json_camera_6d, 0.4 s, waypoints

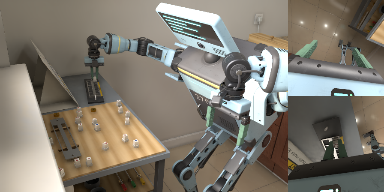R -295 -116 1713, -5 90 43, 97 -6 23, 15. L 245 109 876, -3 90 43, -57 -37 73, 110. Base. Camera 697, 3 -90 -43
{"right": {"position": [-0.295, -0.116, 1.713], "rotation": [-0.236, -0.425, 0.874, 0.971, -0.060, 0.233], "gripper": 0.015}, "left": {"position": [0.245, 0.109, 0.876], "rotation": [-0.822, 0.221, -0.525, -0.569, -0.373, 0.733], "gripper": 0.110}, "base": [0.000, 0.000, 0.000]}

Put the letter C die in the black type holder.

{"right": {"position": [-0.295, -0.107, 1.718], "rotation": [-0.236, -0.425, 0.874, 0.971, -0.060, 0.233], "gripper": 0.000}, "left": {"position": [0.245, 0.109, 0.876], "rotation": [-0.822, 0.221, -0.525, -0.569, -0.373, 0.733], "gripper": 0.110}, "base": [0.000, 0.000, 0.000]}
